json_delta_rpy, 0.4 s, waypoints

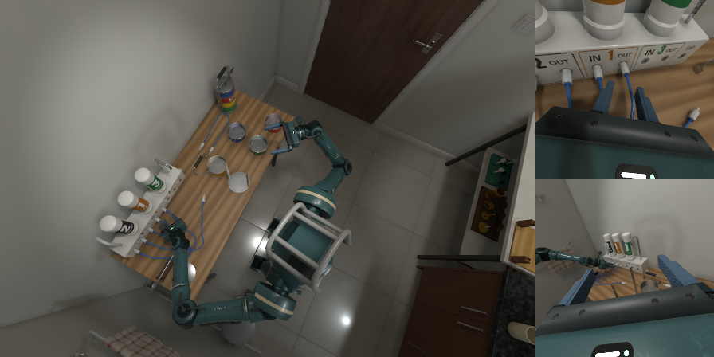R 344 -364 384, 76 65 -7, 65 -76 -1, 110. L 654 132 81, 72 -33 -60, -43 -90 -1, 37. Base. Camera 182 92 1375, 9 -28 -95, -90 -44 5

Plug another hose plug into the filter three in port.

{"right": {"position": {"x": 0.0, "y": -0.2, "z": 0.1}}, "left": {"position": {"x": -53.1, "y": -111.5, "z": -14.4}, "rotation": {"roll": -0.7, "pitch": -1.3, "yaw": -28.4}}}
